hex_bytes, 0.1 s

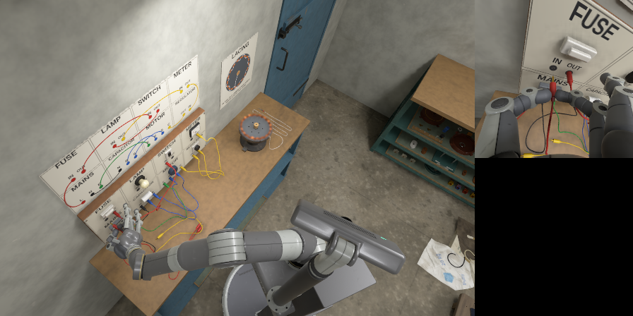R -406 1293 442, -58 47 67, 57 -35 74, 5, tips 0 -16 158, 30 94 176, 0 12 161, -30 94 176. Base. Camera 2381, 6 85 53, 100 -7 0

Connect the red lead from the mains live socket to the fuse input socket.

808803824800800800FFF800800800800800800800800800800800800800800800
